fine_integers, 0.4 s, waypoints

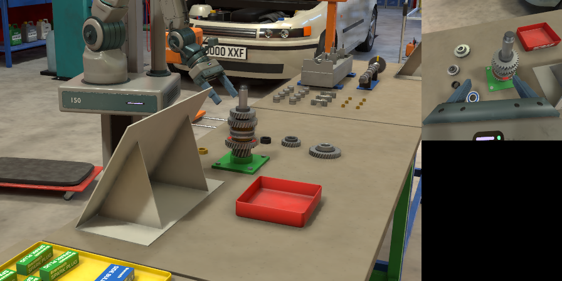R 226 430 987, 25 66 -71, 93 -36 0, 94. Base. Camera 2010 658 1420, -94 -14 -30, -15 99 1
22631,42981,98731,-21147,-14431,-8707,9387,0,0,0

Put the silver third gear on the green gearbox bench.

28585,46792,98046,-21864,-13637,-8998,9387,5,0,-2
